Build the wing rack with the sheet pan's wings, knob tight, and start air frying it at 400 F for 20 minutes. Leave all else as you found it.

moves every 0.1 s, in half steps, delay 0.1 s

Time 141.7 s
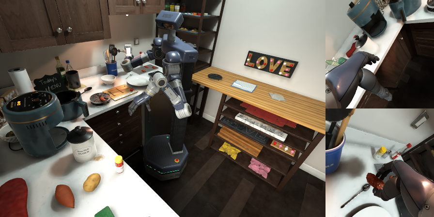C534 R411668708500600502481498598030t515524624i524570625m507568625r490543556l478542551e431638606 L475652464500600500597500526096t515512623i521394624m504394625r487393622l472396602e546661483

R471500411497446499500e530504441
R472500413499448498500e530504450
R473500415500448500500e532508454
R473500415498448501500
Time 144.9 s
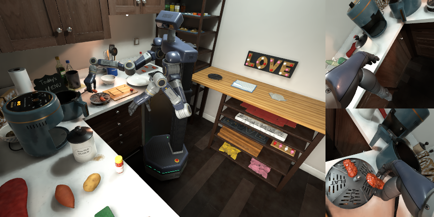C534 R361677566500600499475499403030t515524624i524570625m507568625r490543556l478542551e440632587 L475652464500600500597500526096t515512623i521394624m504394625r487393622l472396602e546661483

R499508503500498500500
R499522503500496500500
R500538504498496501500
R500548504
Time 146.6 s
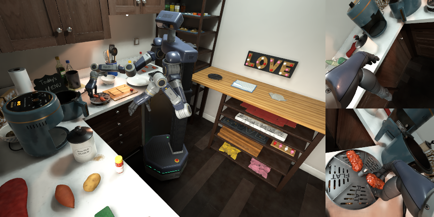C534 R361690567499600499478499402030t515524624i524569625m507567625r490543556l478542551e439637591 L475652464500600500597500526096t515512623i521394624m504394625r487393622l472396602e546661483

hold
Rt501506499i499496499m500497499
Rt500502500i500499500m500499500
Rt500499500i500501500m500501500
Rt500498500i500502500m500502500
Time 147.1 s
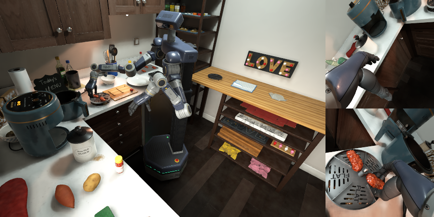C534 R361690567499600499478499403031t515523625i524570625m507568626r490543556l478542551e439637591 L475652464500600500597500526096t515512623i521394624m504394625r487393622l472396602e546661483

Rt500497500i500503500m500503500
hold
Ri500501500
Ri500499500
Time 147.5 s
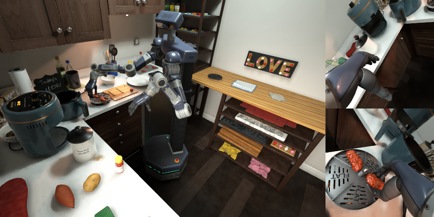C534 R361690567499600499478499403036t515520624i524572625m507571626r490543556l478542551e439637591 L475652464500600500597500526096t515512623i521394624m504394625r487393622l472396602e546661483

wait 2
R502496504
R502480504e494484494
R502458504
R504428507i500501500m500503500r500498502l500499501
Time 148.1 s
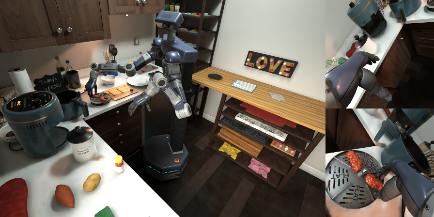C534 R361686567499600499478499403036t515520624i524571625m507571626r490543556l478542551e439634589 L475652464500600500597500526096t515512623i521394624m504394625r487393622l472396602e546661483

R507412517500502500500r500498506l500498505
R512420544500518500500t500501500r500500505l500499504
R521442573499534498500r500499503l501498504
R527468599499544498500r500500502l501499504e523516483
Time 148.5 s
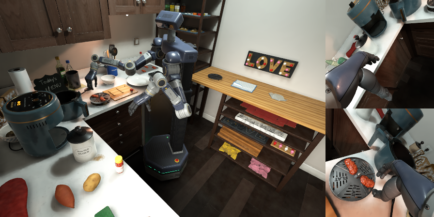C534 R363669576499600499465498406038t515520625i524572625m507574626r490541561l478540555e442632585 L475652464500600500597500526096t515512623i521394624m504394625r487393622l472396602e546661483

R529490614501548497500l501499504e521520489
R532502619501548497500r500500502e516524496
R532504619500550500500r500500502e511524503
R529502618502550499500r500500502l500500501e507520505
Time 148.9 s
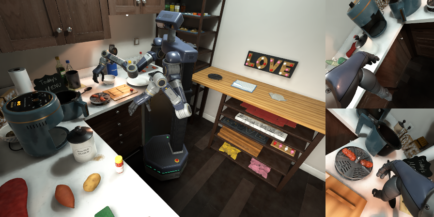C534 R370668601499600498433498426037t515521625i524572625m507574626r490541563l479539559e446637583 L475652464500600500597500526096t515512623i521394624m504394625r487393622l472396602e546661483

R529500618502550499500r500500502e498516513
R532500619502550499500i500501501e494514514
R532500619502548499500e489510517
R531500617499548498500r500499501e484506522
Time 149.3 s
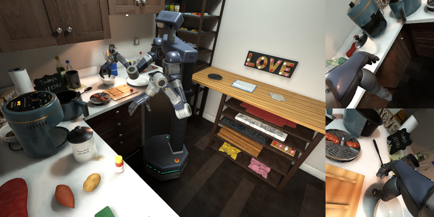C534 R377668627499600500410499456038t515521625i524573626m507574626r490541565l479539559e445640586 L475652464500600500597500526096t515512623i521394624m504394625r487393622l472396602e546661483

R532500616500548500500e482504525
R535502617502550499500e482504525
R538502614502550499500e479502529
R539500613500550500500e477500533
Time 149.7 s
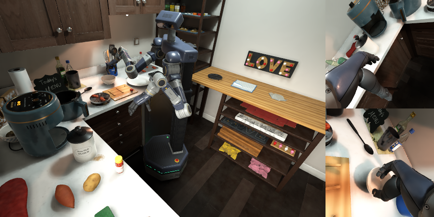C534 R385668652499600500400499493038t515521625i524573626m507574626r490540566l479539559e441641592 L475652464500600500597500526096t515512623i521394624m504394625r487393622l472396602e546661483

R542500613500550500500e475498534
R546498612502550499500
R549498610502550499500
R553500608500550500500
